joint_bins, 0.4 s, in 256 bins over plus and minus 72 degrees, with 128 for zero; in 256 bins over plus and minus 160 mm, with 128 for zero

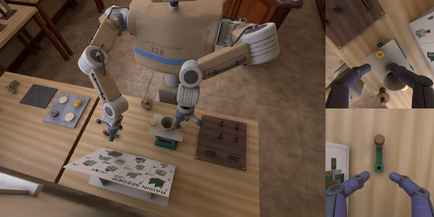R joints 98 0 -133 62 -68 20 -28, 471 -223 56, 0 -25 -97, -100 -1 0, 35, tips 0 -26 146, 0 25 146. L joints 126 8 -121 95 -61 33 -37, 397 129 217, -1 0 -100, 84 -54 0, 32, tips 0 25 146, 0 -24 147. Torso joints 576. Base. Camera 706 143 913, -45 -15 -88, -25 97 -4

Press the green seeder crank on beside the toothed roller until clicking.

126 128 127 126 128 127 125 72 128 128 128 128 128 128 128 128 128 128 128 128 128 66 128 128 128 128 128 128 127 128 128 128
